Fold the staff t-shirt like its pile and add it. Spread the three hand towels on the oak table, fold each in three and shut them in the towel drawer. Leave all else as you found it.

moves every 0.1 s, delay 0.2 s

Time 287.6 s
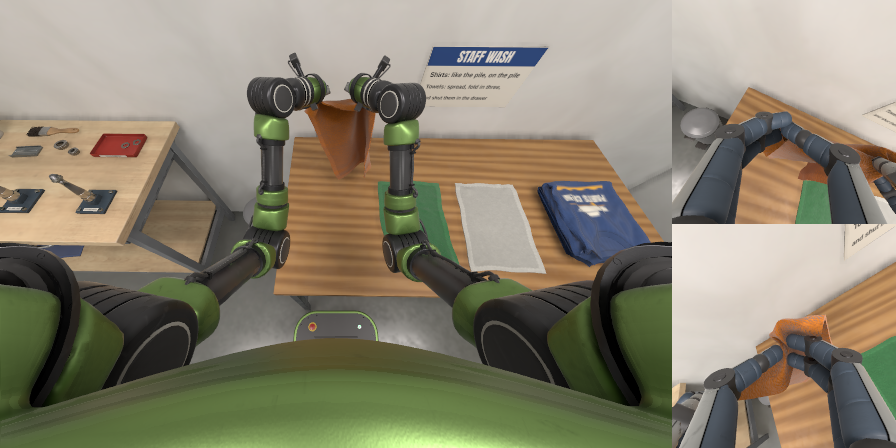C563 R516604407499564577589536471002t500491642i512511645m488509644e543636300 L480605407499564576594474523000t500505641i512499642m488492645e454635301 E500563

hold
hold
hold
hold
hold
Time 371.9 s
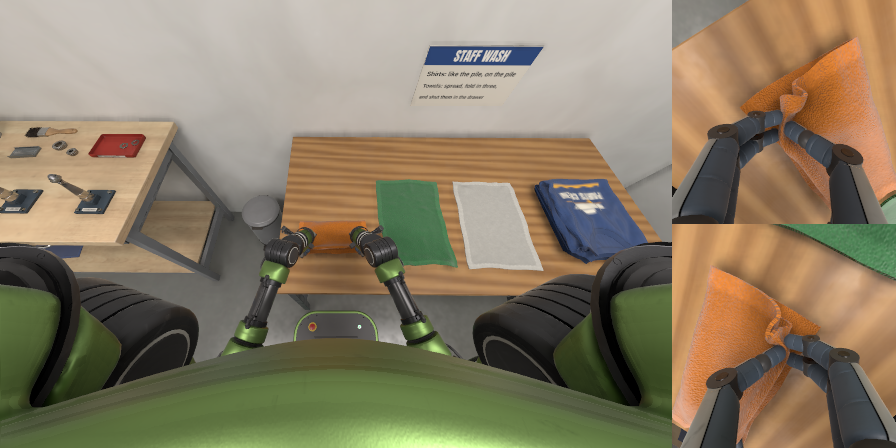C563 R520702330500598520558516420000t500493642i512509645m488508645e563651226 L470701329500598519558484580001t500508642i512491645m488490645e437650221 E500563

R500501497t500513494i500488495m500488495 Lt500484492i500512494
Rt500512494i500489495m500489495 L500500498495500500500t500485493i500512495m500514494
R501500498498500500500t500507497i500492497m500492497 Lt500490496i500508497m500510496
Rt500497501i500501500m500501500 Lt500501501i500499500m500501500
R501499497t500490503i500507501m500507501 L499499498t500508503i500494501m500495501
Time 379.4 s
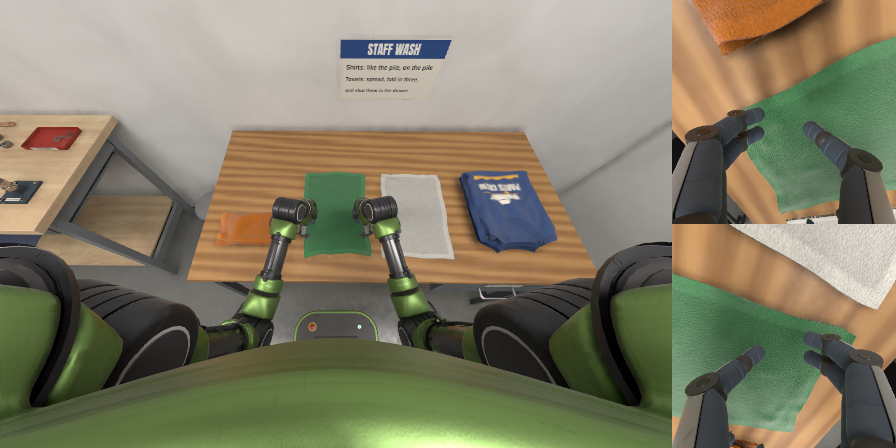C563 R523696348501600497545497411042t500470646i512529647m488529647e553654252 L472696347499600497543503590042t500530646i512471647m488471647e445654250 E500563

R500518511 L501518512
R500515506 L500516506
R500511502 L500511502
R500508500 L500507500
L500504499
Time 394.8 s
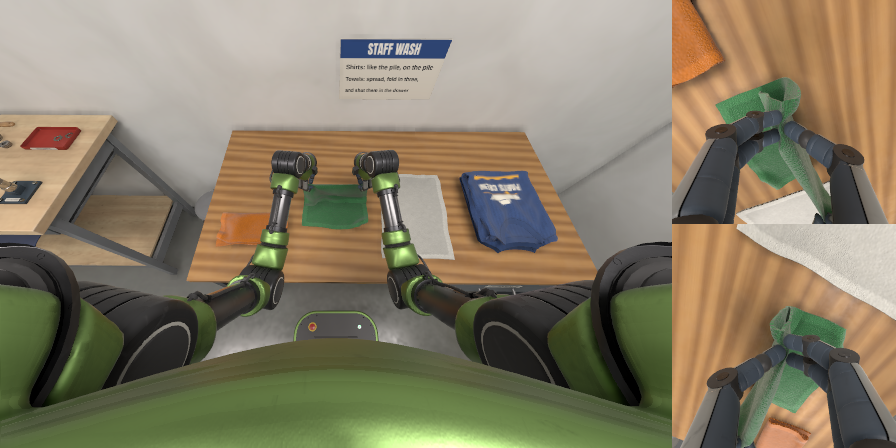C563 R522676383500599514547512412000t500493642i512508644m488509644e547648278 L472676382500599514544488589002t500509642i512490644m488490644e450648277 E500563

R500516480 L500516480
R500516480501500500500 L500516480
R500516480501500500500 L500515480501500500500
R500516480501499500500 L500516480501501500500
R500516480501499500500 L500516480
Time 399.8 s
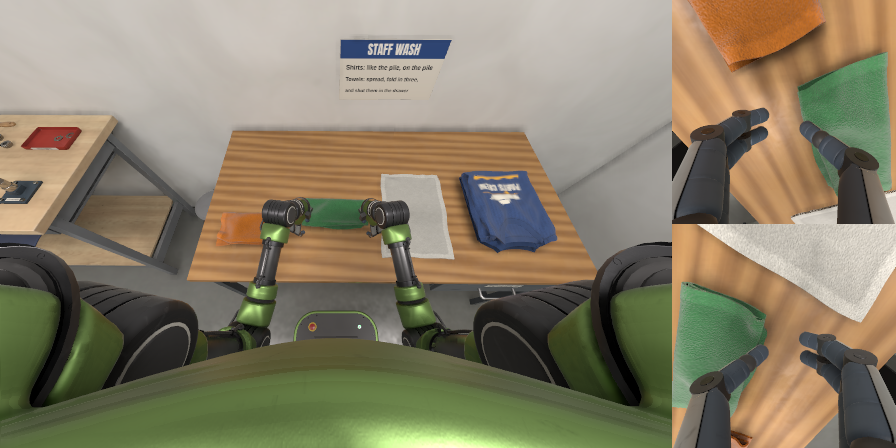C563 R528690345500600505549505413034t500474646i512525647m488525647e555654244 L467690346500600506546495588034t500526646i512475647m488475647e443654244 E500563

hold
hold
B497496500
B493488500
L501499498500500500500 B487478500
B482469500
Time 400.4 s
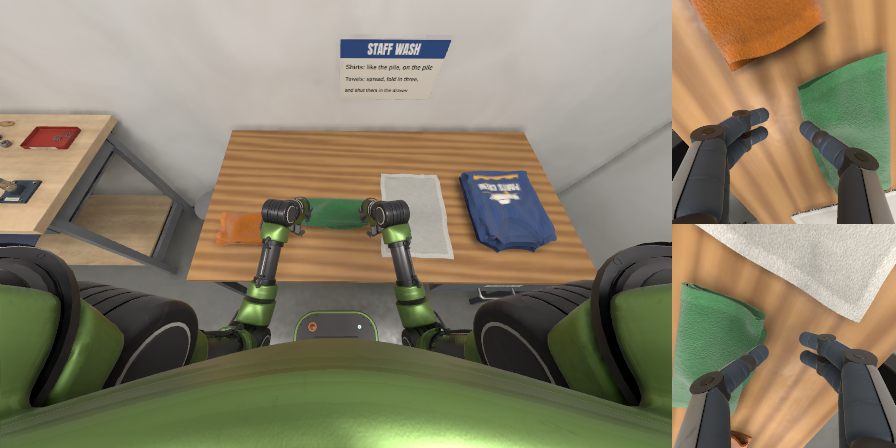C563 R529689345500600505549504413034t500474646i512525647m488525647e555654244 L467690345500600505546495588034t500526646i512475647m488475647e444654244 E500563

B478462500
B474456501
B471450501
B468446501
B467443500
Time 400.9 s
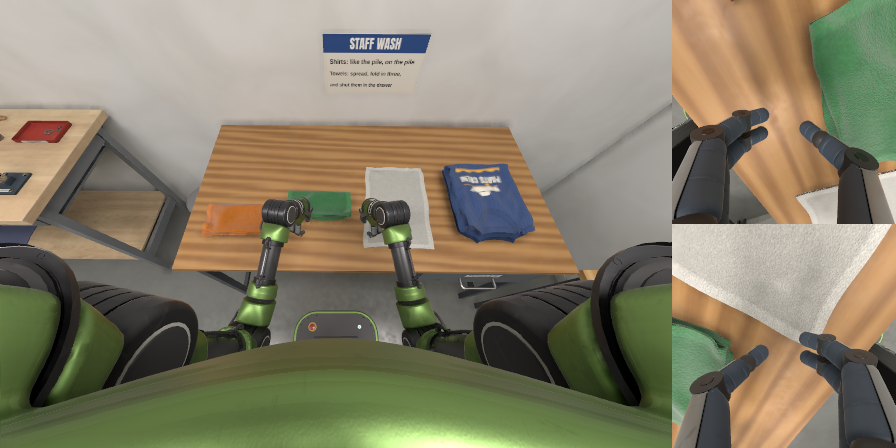C563 R528689345500600505549504413034t500474646i512525647m488525647e552654246 L467689345500600505546495588034t500526646i512475647m488475647e441654245 E500563

B466442500
B466441500
B466442501
B467445501
B469449500
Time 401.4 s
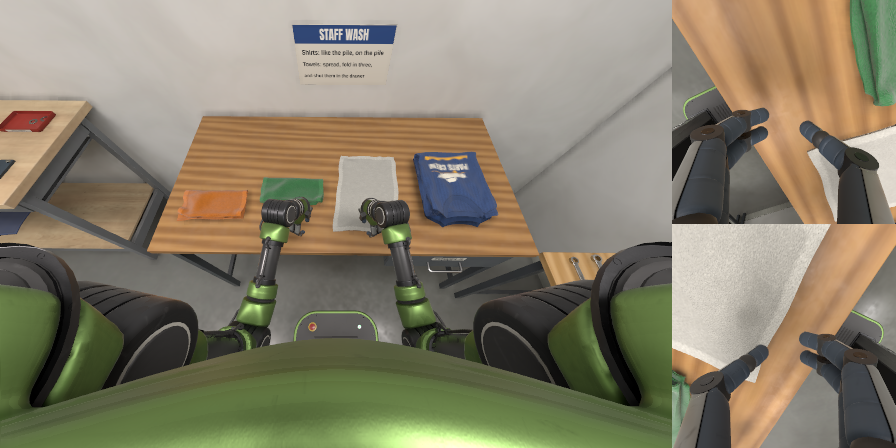C563 R528689345500600505549504413034t500474646i512525647m488525647e554654245 L467689346500600505546495588034t500526646i512475647m488475647e443654244 E500563

B473454500
B477460500
B481467500
B485475500
B490484501
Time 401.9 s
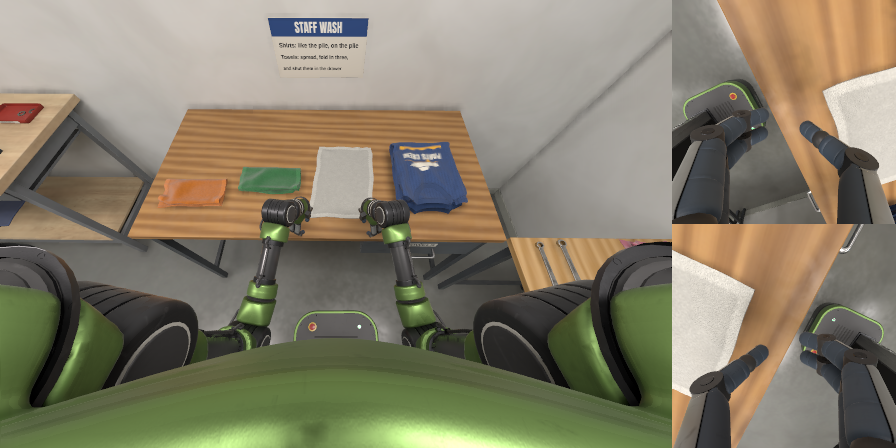C563 R528689346500600505549505413034t500474646i512525647m488525647e554654246 L466689346500600505546495588034t500526646i512475647m488475647e443654245 E500563

B496493500
hold
hold
hold
hold
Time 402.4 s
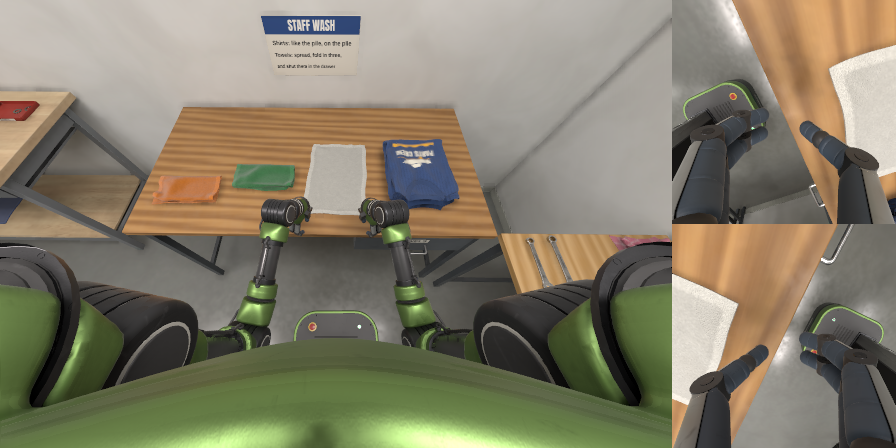C563 R528689345500600505549504413034t500474646i512525647m488525647e554654245 L466689346500600505546495588034t500526646i512475647m488475647e443654245 E500563

hold
hold
hold
hold
R499500505 L500500505i500499500
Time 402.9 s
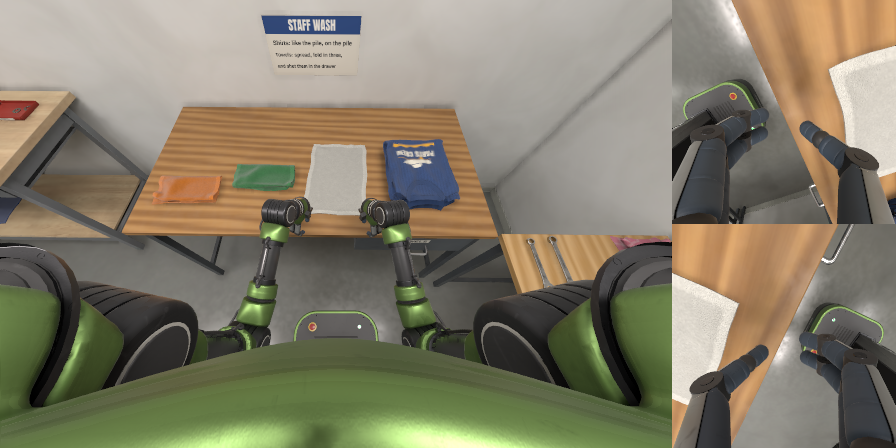C563 R528689345500600505549504413034t500474646i512525647m488525647e554654245 L467689346500600505546495588034t500526646i512475647m488475647e443654244 E500563

R499499511499501500500t500499500i500501500m500501500 L501499511t500501500m500499500
R498499519 L502499519499499500500
R497500526499501500500t500498500i500502500m500502500 L503500526498499500500t500502500i500498500m500498500
R496501533498502500500 L503501534498499500500t500501500
R496502539498502500500t500498500i500502500m500502500 L503502540498499501500t500502500i500498500m500498500
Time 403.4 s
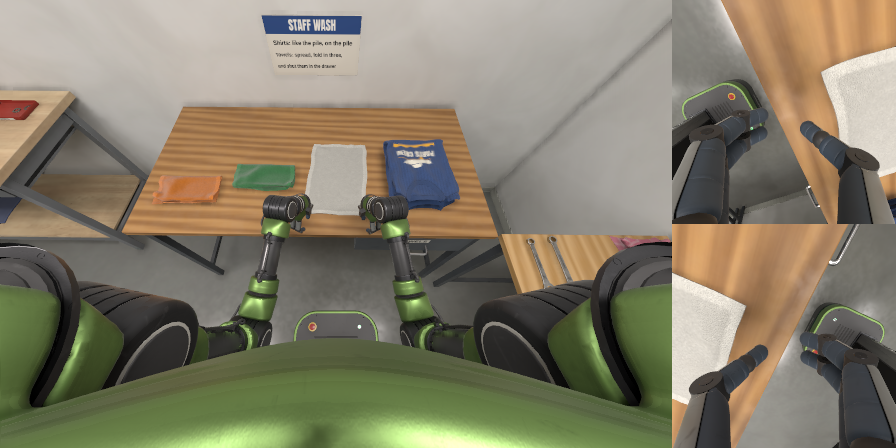C563 R528689349500600504548504412035t500473646i512526647m488526647e554654248 L467689350500600505546496589035t500527646i512474647m488474647e444654248 E500563

R496502543498502499500 L504502543498499501500t500501500
R496503543498502499500t500498500i500502500m500502500 L504503544497499501500t500502500i500498500m500498500
R496503544498503499500 L504503544497499500500
R496504543498503500500t500498500m500502500 L504504543498499500500t500502500i500498500
R496505543498502500500t500499500 L503505543498499500500t500501500
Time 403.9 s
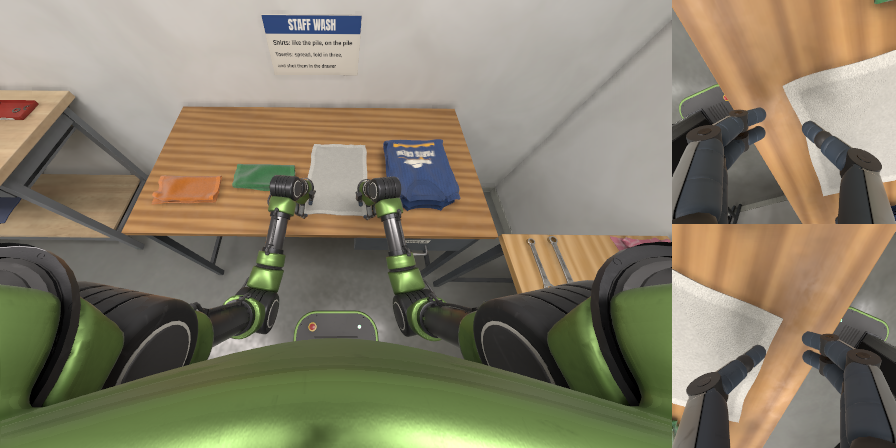C563 R526691366501600501546500411041t500471646i512528647m488528647e550652264 L469691367499600500545500589040t500529646i512472647m488472647e447652265 E500563

R497506543498502500500 L503506543
R497508544 L503508544499499500500
R497510544 L503510545
R497514542 L503514543
R498517539 L502517540
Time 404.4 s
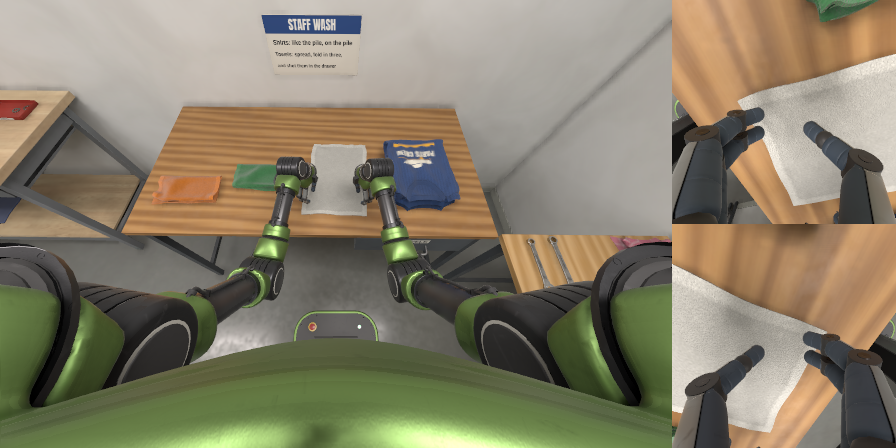C563 R524693382501600497543497410043t500470646i512529647m488530647e547646283 L470693383499600497544503590043t500530646i512470647m488471647e450645283 E500563

R499519531 L502519532
R500519523 L501519523
R500518515 L501518515
R500516509 L500516509
R500512504 L500512504
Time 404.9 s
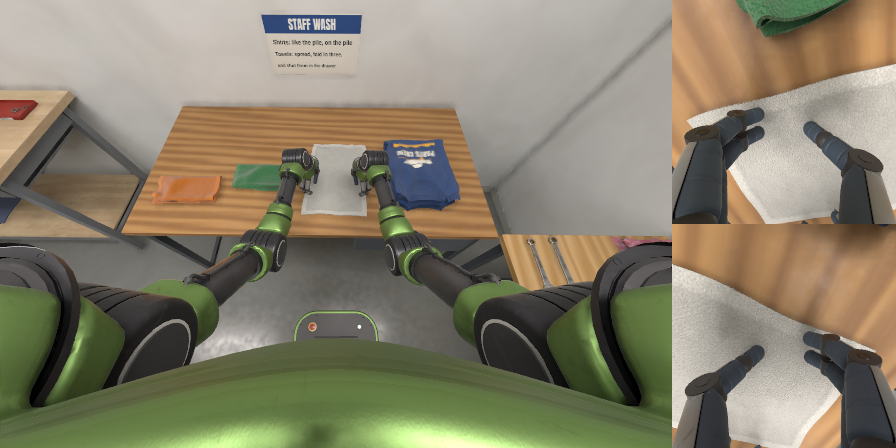C563 R523702398501600497543497410043t500470646i512529647m488530647e545638297 L470702399499600497543503590043t500530646i512470647m488471647e451636298 E500563

R500507501 L500507501
L500504499
hold
R500503499 Lm500499499
Rt500501500i500499500m500499500 Lm500501499
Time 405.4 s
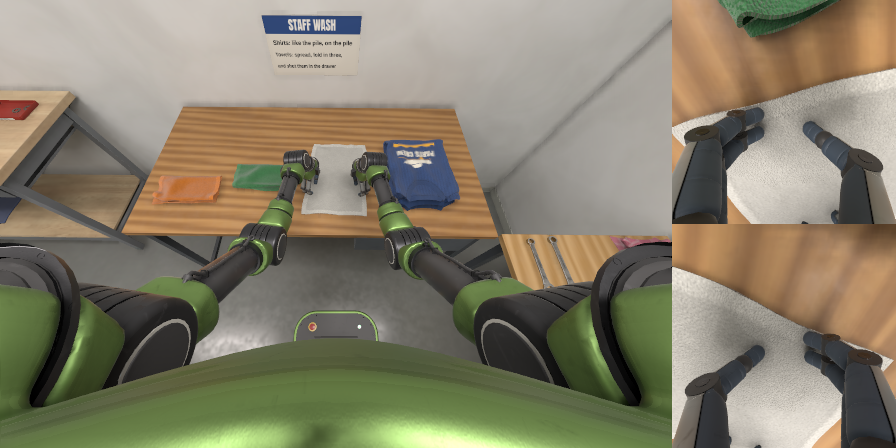C563 R523705401501600498543498410043t500470646i512529647m488530647e545636302 L470705402499600498543502590042t500530645i512470647m488471647e452634303 E500563

Rt500505499i500496499m500496499 Lt500496499i500504499m500504499
Rt500508498i500493498m500493498 Lt500492498i500507498m500508499
Rt500510497i500491498m500492498 L500503498t500488497i500511498m500510498
Rt500506498i500494499m500494499 Li500508499
Rt500507499i500494500m500494500 Lt500491498i500508499m500508499
R499501498t500504500i500496500m500496500 Lt500496500i500504500m500504500
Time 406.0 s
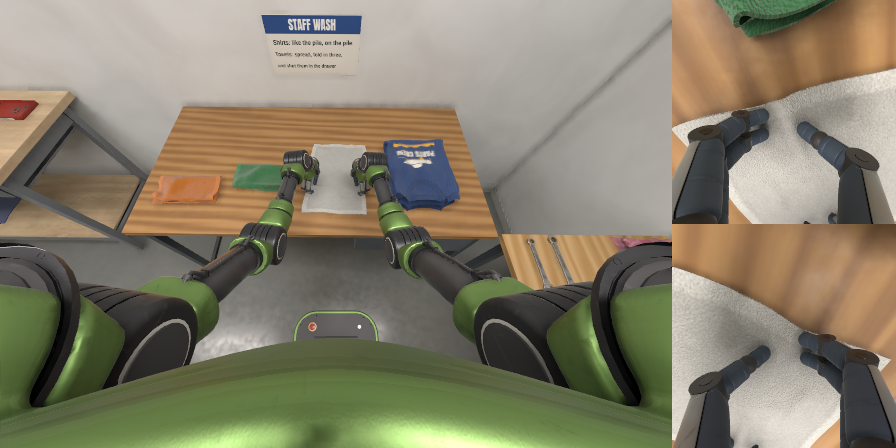C563 R523705401501600498543497410029t500478643i512523645m488524645e545635302 L470705402499600498543502590026t500521643i512477645m488478645e452634303 E500563

Rt500507499i500494499m500494499
Rm500496500 L501501498t500501502m500501501
Rt500502500i500498500m500498500 Lt500502502i500499501m500500501
R500501498t500500501i500500501m500500501 Lm500499501
Rt500498501i500502501m500501501 Lt500503501i500499501
R499501498t500495502i500504502m500504502 Lt500503501i500498501m500497501
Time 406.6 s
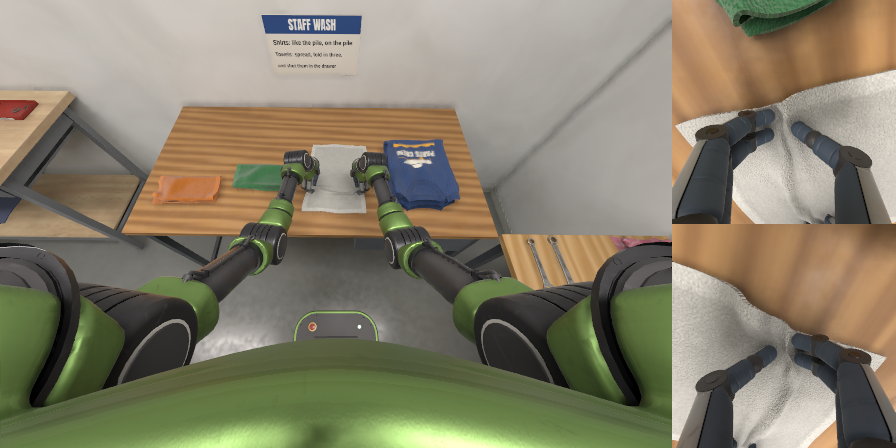C563 R523706401501600498543497410017t500483643i512517645m488518645e544635302 L471705402499600498543502590018t500517644i512482645m488482645e452634303 E500563

Rt500499501i500501501m500501501 L501502497t500504502m500498502
Rt500504499i500498500m500498500 Lt500504502i500499501m500498502
Rt500506498i500496499m500496499 Lt500504502
Rt500504499m500497500 Lt500504502i500499501m500498501
Rt500504499i500497499m500497499 Lt500502501m500500501
Rt500507498i500494499m500494499 Lt500496499i500503499m500504499
L501503497t500491497i500507498m500508498
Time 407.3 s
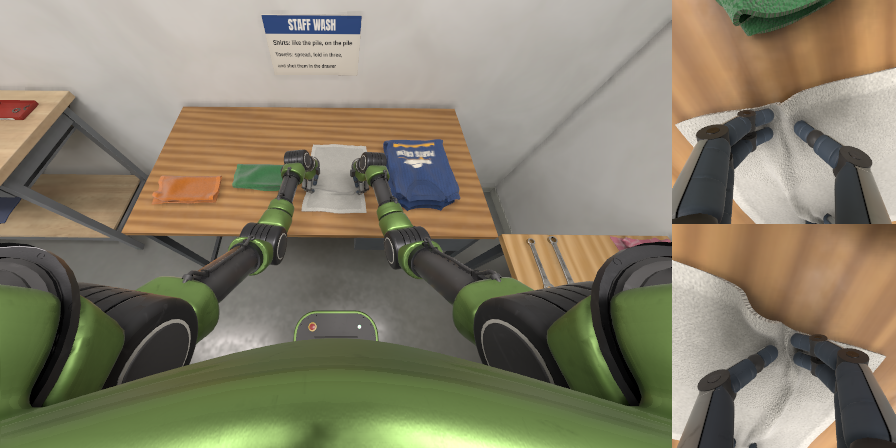C563 R523705401501600498543497410014t500485643i512515645m488517645e544635302 L471705402499600498543502590022t500520645i512480647m488481647e452634303 E500563

Rt500505499i500496500 Lt500489496i500508497m500509497
Rt500504499i500497499m500496499 Lt500490497i500508498m500508498
R499501498t500504499i500496499m500495499 Lt500490497i500508498m500508498
Rt500506498i500495499m500494499 L500501498t500491496i500508498m500508497
Rt500511495i500491497m500490497 Lt500491496i500507498m500508497
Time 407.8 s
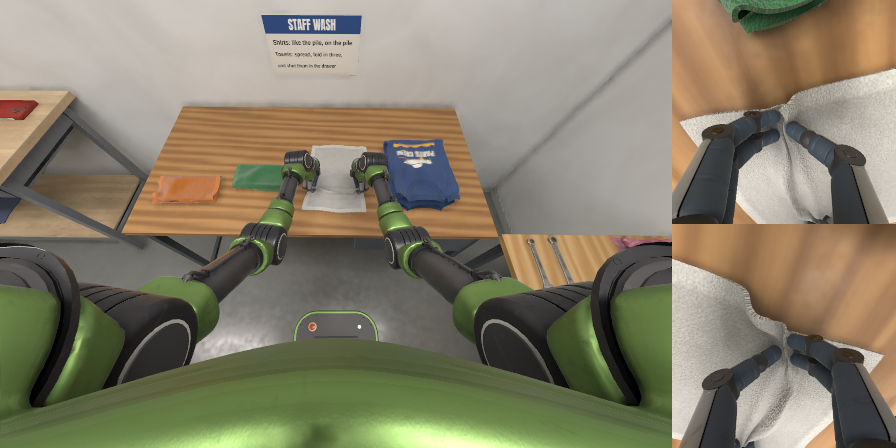C563 R523705401501600498543497410007t500489643i512511644m488514645e544635302 L471705402499600498543502590004t500510642i512488644m488489644e452634303 E500563

Rt500514494i500489496m500488496 L501501498t500490496i500508498m500509497
R499502498t500517492i500487495m500486495 Lt500488495i500509497m500511496
Ri500486494m500487495 Lt500486493i500511495m500513495
Rt500517492 Lt500484492i500513495m500515494
Rt500517491i500486494m500487495 L501501498t500484491i500513494
Lt500483491
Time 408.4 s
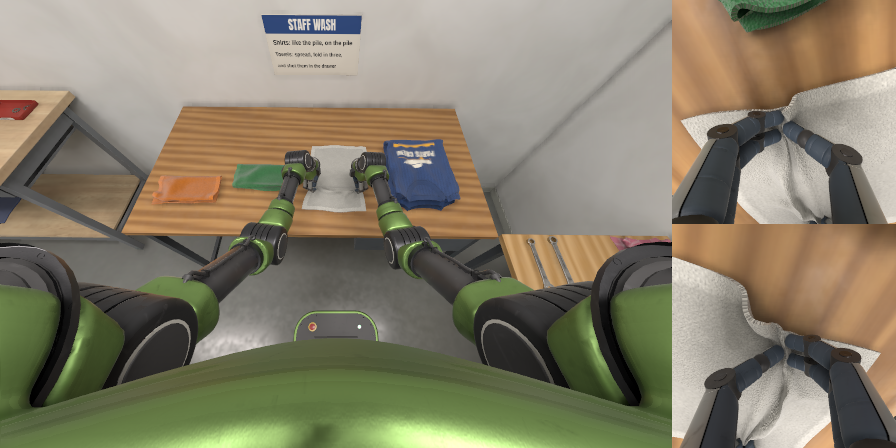C563 R522705401501600498543498410000t500492642i512509645m488509644e544635302 L471706402499600498543502590000t500508642i512492644m488492645e452633303 E500563

Li500513494
hold
Lm500515493
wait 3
R500498496 L500496497
R500492495501499500500 L500491495501500500500
R500486493 L499485494502501500500
R500480492502499500500i500486494m500487494 L499479492503501499500
R501474491503499501500t500518491 L499473490503501499500
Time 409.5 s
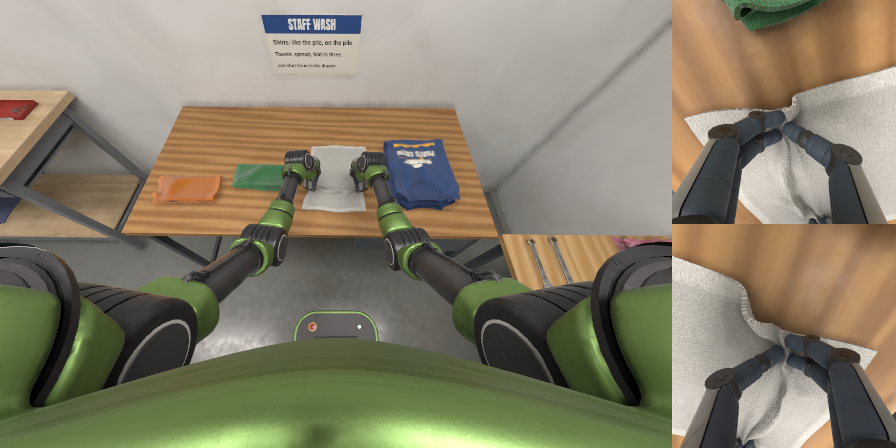C563 R522704400501600498543498410000t500492642i512509644m488509644e544636300 L472704401499600498543502590000t500507642i512492644m488492645e452634302 E500563

R501470489503498501500 L499470488503501499500
R501467487503498501500 L499467486502502500500
R501464484502498500500i500485493 L499465483502502500500
R501461479502498500500 L499462478502502500500
R501460475502497500500 L499459474502502500500
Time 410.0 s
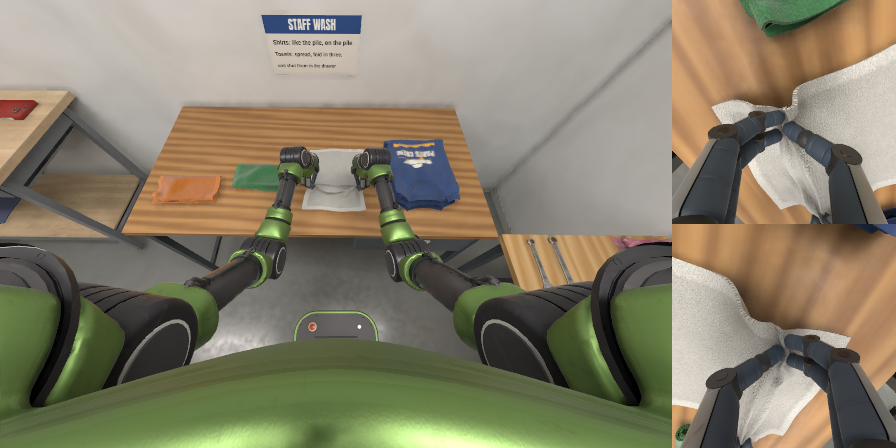C563 R522693396500600502545502411000t500492642i512509645m488509644e545640294 L471693397500600502545498589000t500508642i512492644m488492645e451639295 E500563

R501459471502497500500 L499459470502502500500
R501459469502497500500 L499459468502502500500
R501460468502497499500 L499460467502502500500
R500461468 L499461466501502500500
R500461467501497499500 L499462466501502500500
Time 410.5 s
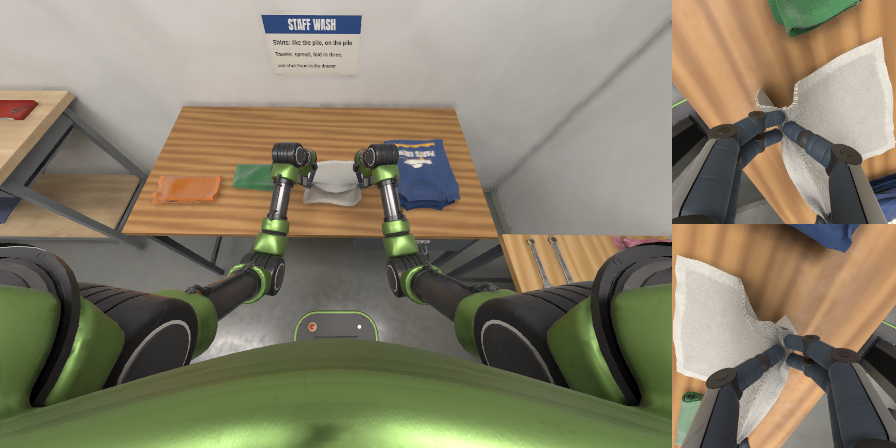C563 R523676386500600506549505413000t500492643i512509645m488509644e547645286 L471676386500600506548495588000t500508642i512492644m488492645e450644286 E500563

R500462467501497500500 L499463466501502501500
R500462466502497500500 L499463465502502501500
R500463464502498500500 L500463463502502501500
R500464463502498500500 L500463462502503500500
R500465462502498500500 L500465461502503500500
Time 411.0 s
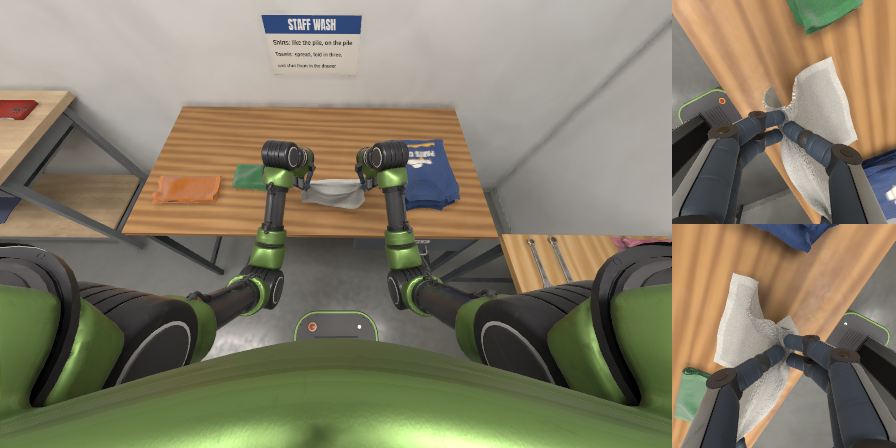C563 R523661373500600509552507415000t500492642i512509645m488509644e547648279 L471661373500600509550492586000t500508642i512492644m488492645e449648278 E500563

R500468461502497499500m500486494 L499468461
R500471460 L499471459501502500500
R500474457501497499500 L499474457501502500500
R500476455 L500476455501503501500
R501480453500497500500t500518490 L500479453500503501500
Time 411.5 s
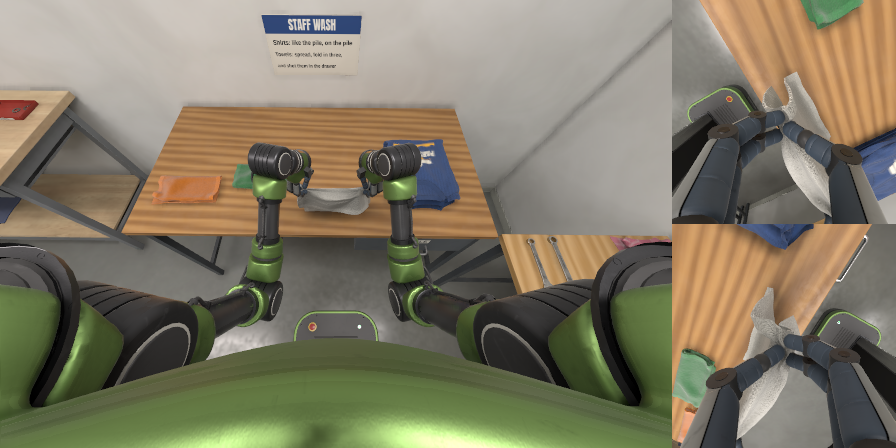C563 R523647357500599512555510417000t500492643i512508645m488508644e548650273 L471647357500599512553490584000t500508642i512492644m488492644e449650272 E500563

R500484453499497500500 L500484453499503501500
R500494454498497500500 L500493454498503500500
R500504458496497500500 L500504457496503500500
R500514466495498500500 L500513465495502500500
R500520475495498500500 L499520474495501500500
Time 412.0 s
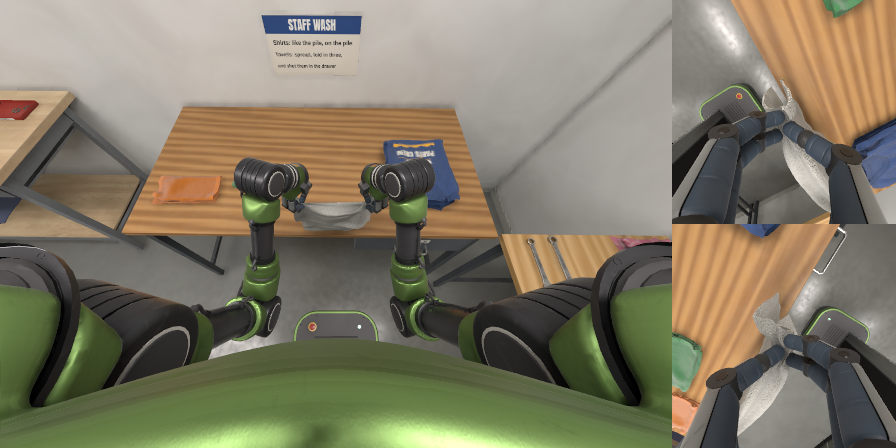C563 R523641338500599512558510419000t500492643i512508645m488508644e549652265 L471641338500599512557490582000t500508642i512492644m488492644e448652264 E500563

R500523484496499500500 L500523485496501500500
R500523492 L500523492
R500521496498500499500 L500521496
R500518498 L500518498499500500500
R501512498 L499512498
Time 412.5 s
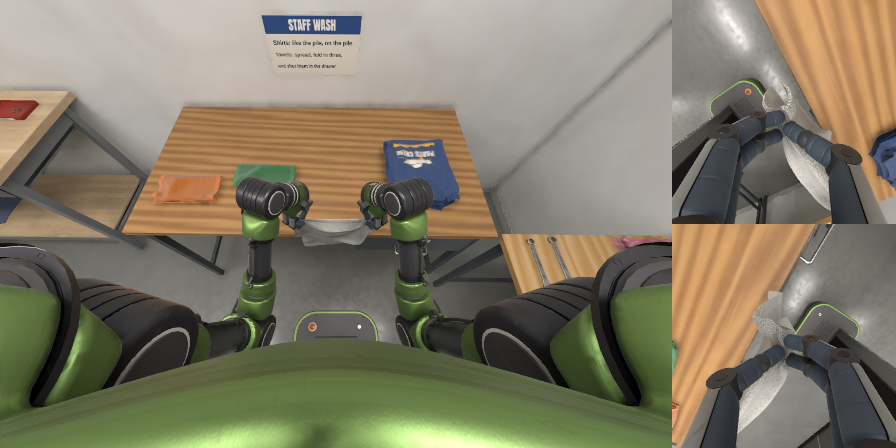C563 R523649330500600506559505420000t500492643i512508645m488508644e552654254 L471649330500600506558495581000t500507642i512492644m488492644e446654252 E500563

hold
hold
L500500499
hold
hold
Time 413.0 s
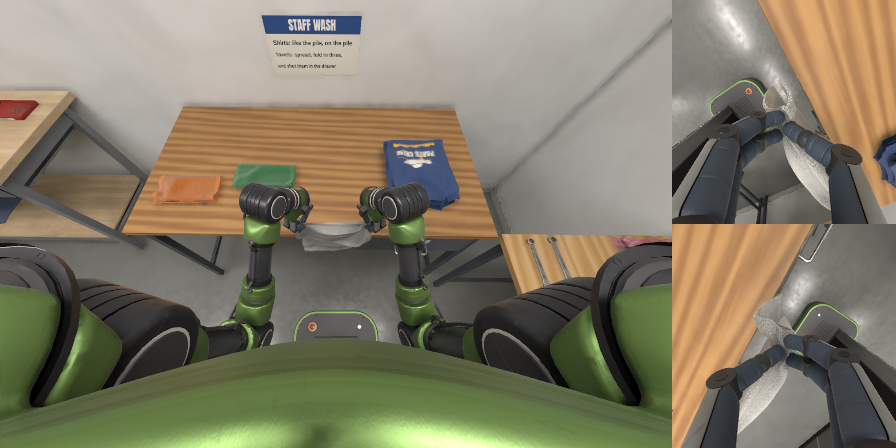C563 R523653330500600505559504420000t500492643i512508645m488508644e553654250 L471653330500600505558496581000t500507642i512492644m488492644e445654248 E500563

hold
hold
hold
hold
hold
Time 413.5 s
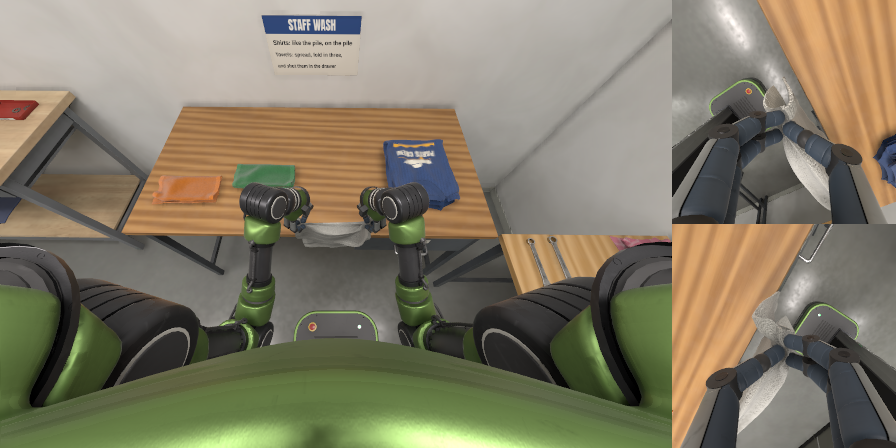C563 R523653330500600505559504420000t500492643i512508645m488508644e553654250 L471653330500600505558496581000t500507642i512492644m488492644e445654248 E500563

hold
hold
hold
hold
hold
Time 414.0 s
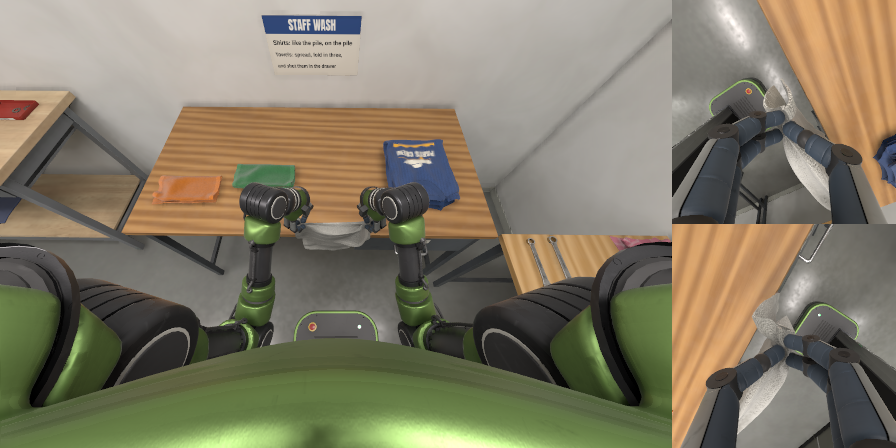C563 R523653330500600505559504420000t500492643i512508645m488508644e553654250 L471653330500600505558495581000t500507642i512492644m488492644e445654248 E500563

hold
hold
hold
hold
hold
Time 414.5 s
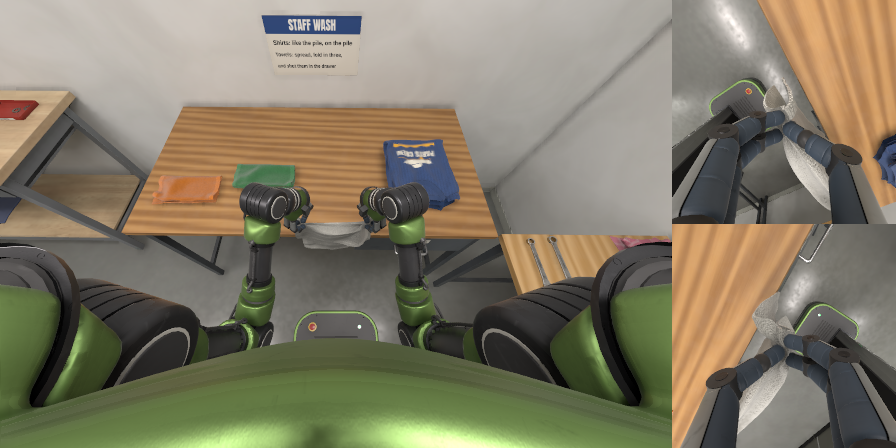C563 R523653330500600505559504420000t500492643i512508645m488508644e553654250 L471653330500600505558495581000t500507642i512492644m488492644e445654248 E500563

hold
R500502503 L500502503
R500504508500501500500 L500504508500499500500
R500507514500502501500 L500507513500498500500
R500509518500503501500 L500509518500497500500
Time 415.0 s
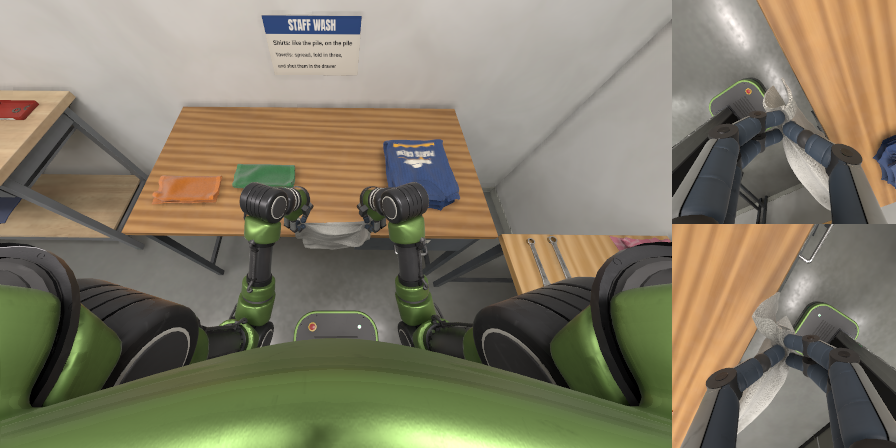C563 R523653331500600505559504420000t500492643i512508645m488508644e553654250 L471653330500600505558495581000t500507642i512492644m488492644e445654249 E500563

R500511523500503500500 L500511523500497500500
R500512527500504500500 L500512527500496500500
R500513531500504500500 L500512532500496500500
R500512535501504500500 L500512535501496500500
R500512537501504500500 L500512538501496500500
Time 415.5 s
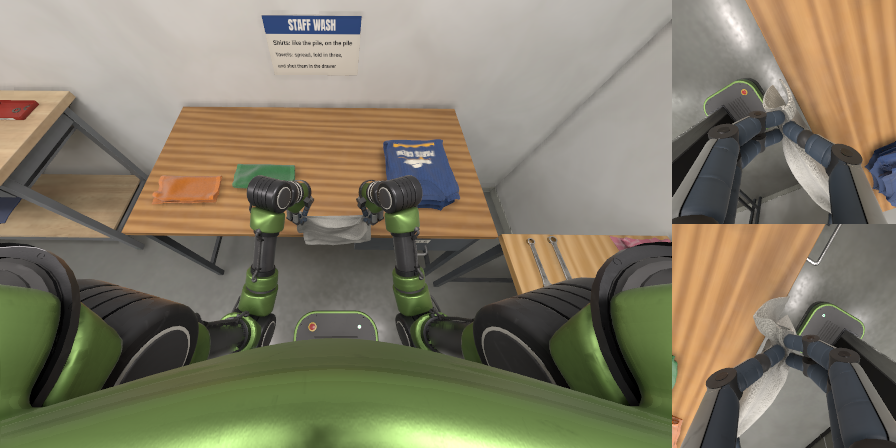C563 R523658340500600505556504417000t500492643i512508645m488508644e552654254 L471658339500600505554496584000t500507642i512492644m488492645e446654253 E500563

R500511539502504500500 L500511539501496500500
R500510540501504500500 L500510539501495500500
R501509540501504500500 L500509540502495499500
R501508540502505500500 L500508540502496499500
R501507540502505500500 L500507540502496500500
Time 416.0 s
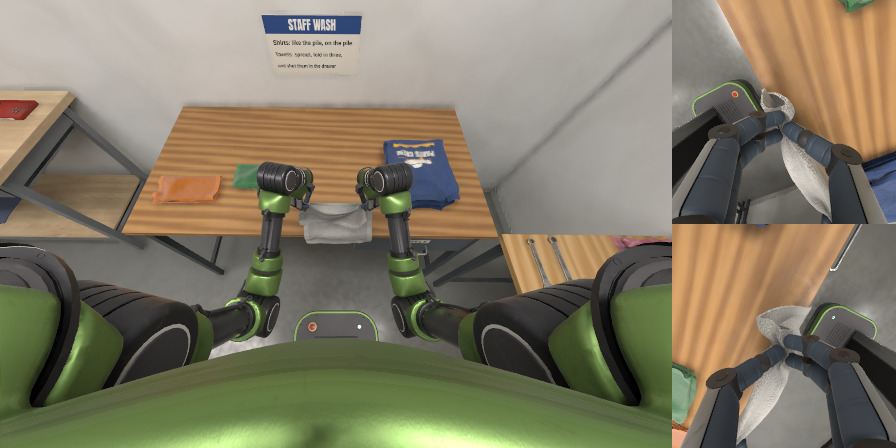C563 R523663354500600505551504414000t500492643i512508644m488508644e550652264 L471662354500600505550496587000t500507642i512492644m488492645e448652263 E500563

R500506540502504501500 L500506540502496500500
R500505541502503501500 L500505540
R500504541502503501500 L500504541502497500500
R500504540502503500500 L500504541502497500500
R500503540502503500500 L500503541502497500500
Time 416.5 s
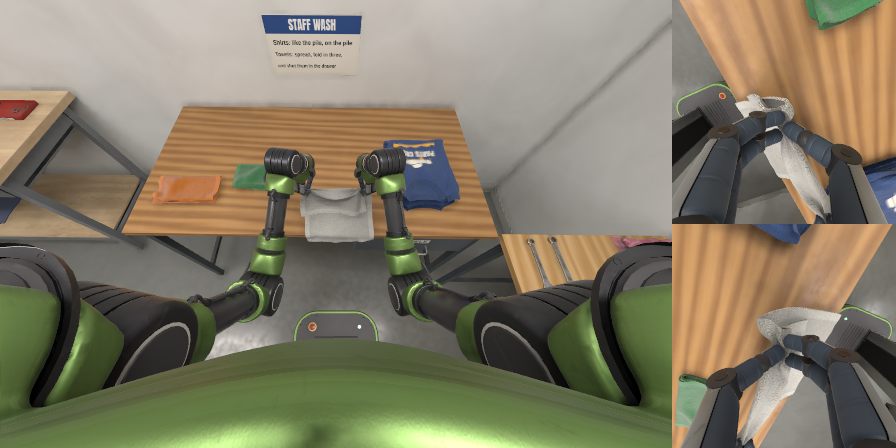C563 R523666373500600507546506411000t500492643i512508644m488507644e548649276 L471666372500600507544494589000t500507642i512492644m488492645e449649275 E500563

R500503540502503500500 L500503540502497499500
R501502538 L500502537
R501501535502502500500 L500501535502498500500
R500500531502502500500 L500500531502498500500
R500500526502502500500 L500500526502498500500
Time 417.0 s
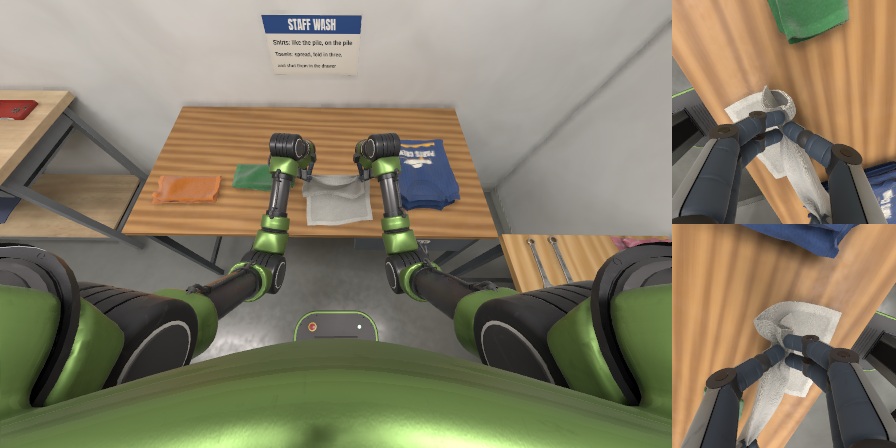C563 R523668390500600508542508410000t500492643i512508644m488507644e546644288 L471668389500600509541492591000t500507642i512492644m488492645e451644287 E500563

R500500520 L500500520
R500499516 L500499515501499500500
R501498509501501500500 L500499509501499500500
hold
R501499500
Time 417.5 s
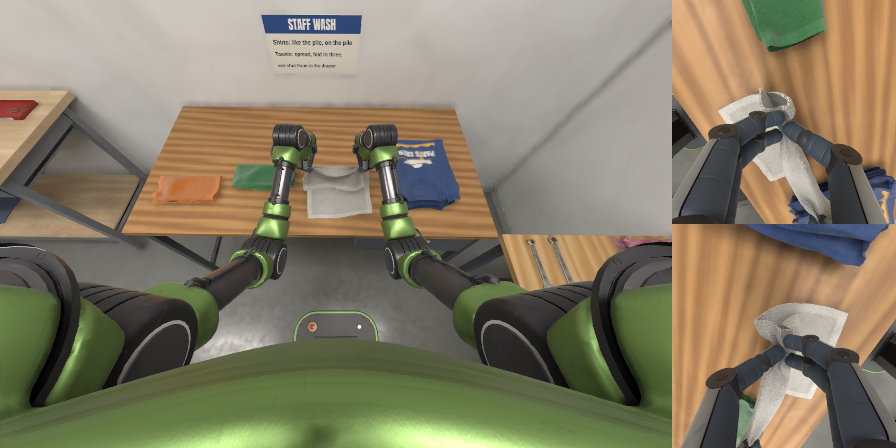C563 R522668399500600510540509409000t500492643i512508644m488507644e545639296 L471668399500600510539491592000t500507642i512492644m488492645e452639295 E500563

R500499499
hold
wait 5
R501501501 L500501499
R501504503 L501505500
R501507504501499500500 L501508500501499500500
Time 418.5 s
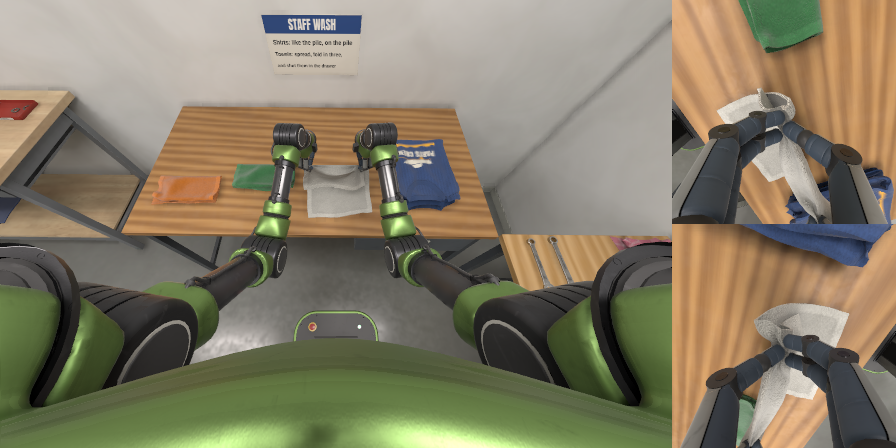C563 R523668400500599510540509409000t500492643i512508644m488507644e545638297 L471668400500599511538490592000t500507642i512492644m488492645e452639295 E500563

R501509504 L502511500
R502512502502498500500 L502512498502498500500
R502514499502498500500 L502514495
R502515493503498500500 L502515489502499500500
R502516488 L502514484502500500500
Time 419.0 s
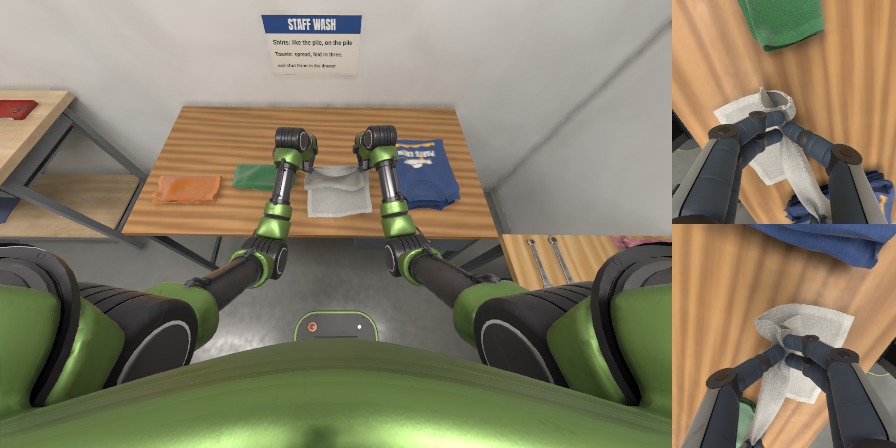C563 R523671402500599511541510409000t500492643i512508644m488507644e545638297 L472672400500599511537489592000t500507642i512492644m488492645e452639294 E500563

R503517484502498500500 L502515480502500500500
R503516483 L502514479502500500500
R502516481502499499500 L502515478502500500500
R502515481502499499500 L502515479
R501515481 L501515479
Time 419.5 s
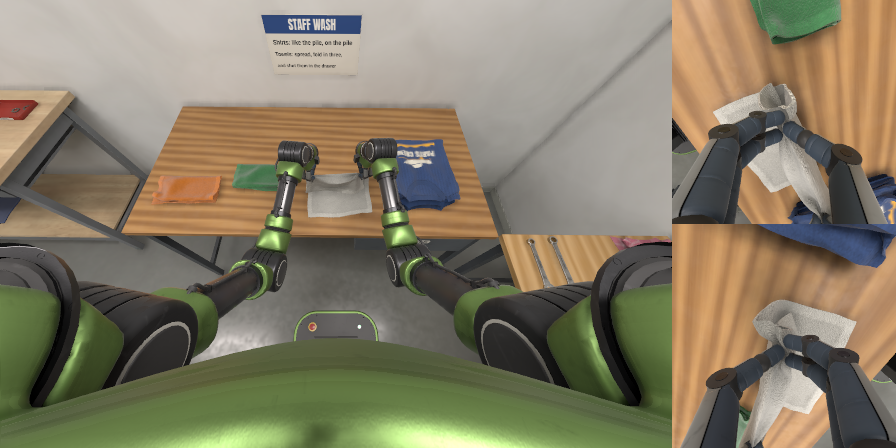C563 R524678398500599514543513411000t500492643i512508644m488507644e546642291 L473678395500599514537487592000t500507642i512492644m488492645e451643287 E500563

R502515481501499500500 L501515479501500500500
R502515481501499500500 L501515479
R502515482501499500500 L502515480501500500500
R502516481501499500500 L502515480501500500500
R501516482501499500500 L501516480
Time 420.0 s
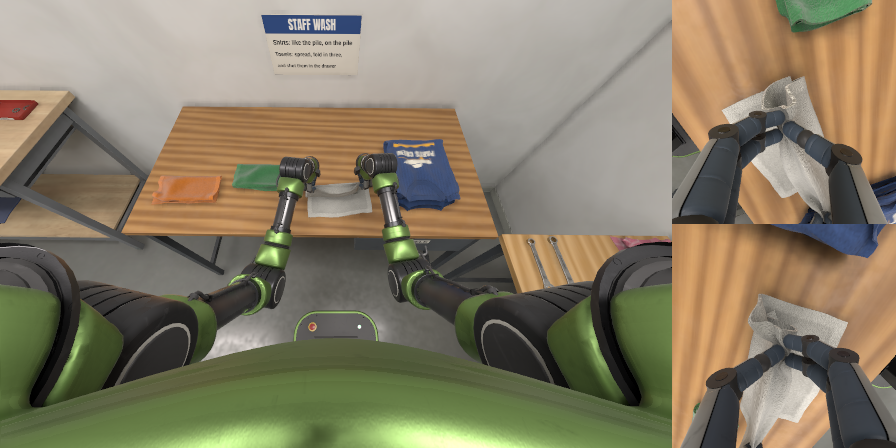C563 R525685391500599516545514412000t500492643i512508644m488507644e548646282 L473685387500599516537485592000t500507642i512492644m488492645e450648278 E500563

R501516482501499500500 L501516480502500500500
R502516482501499500500 L501516480
R502516482502498500500 L501516480
R502515482 L502515481501500500500
R502514484 L502515482
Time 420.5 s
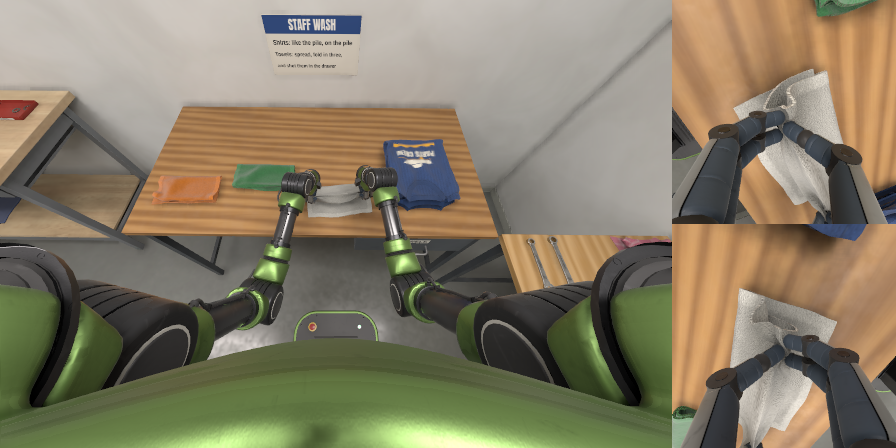C563 R525692384500599517546515413000t500492643i512508644m488507644e549649274 L474692379500598518537484592000t500507642i512492644m488492645e449651269 E500563

R502513485501499500500 L502514484501500500500
R502512487 L501512486
R501510489 L500511488
R501508491 L500508490
R500506493 L500506493
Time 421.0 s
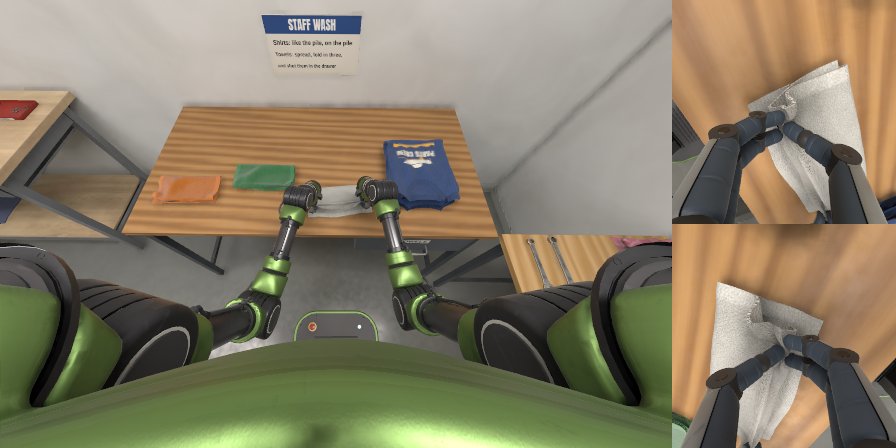C563 R526698378500598519548517414000t500492643i512508644m488507644e550652267 L475698372500598519537483591000t500507642i512492644m488492645e448652262 E500563

R500504496 L500504495
hold
hold
hold
L500499499
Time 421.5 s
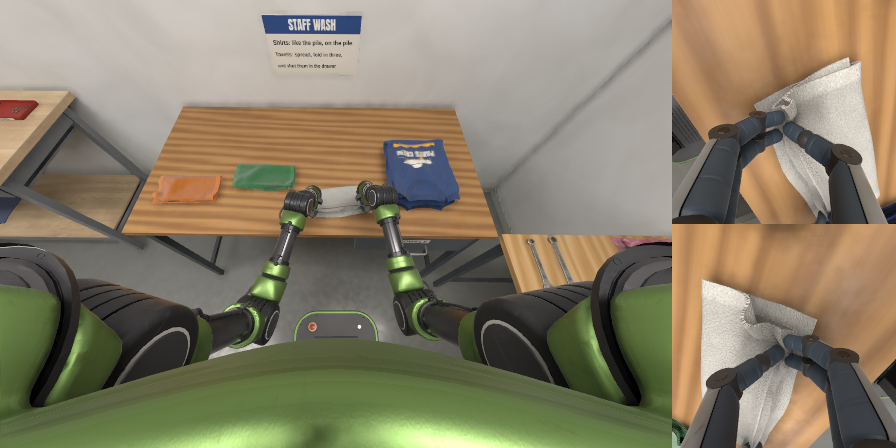C563 R526700376500598519548517414000t500492643i512508644m488507644e551652265 L475701370500598519537483591000t500507642i512492644m488492645e447653259 E500563

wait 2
R502500497496500499500 L500500498496500500500
R503501496492500499500 L501501497493500500500
R503502496490500500500 L501502496490500500500
R503502496489499500500t500517491i500487494m500489495 L501503496489501500500t500484492i500512495m500514494
R502501497492499500500t500514493i500489495m500491496 L501502497492501500500t500486493i500510496m500512495
Rt500513494i500490496m500492497 L500500498495500500500t500487494i500509496m500511495
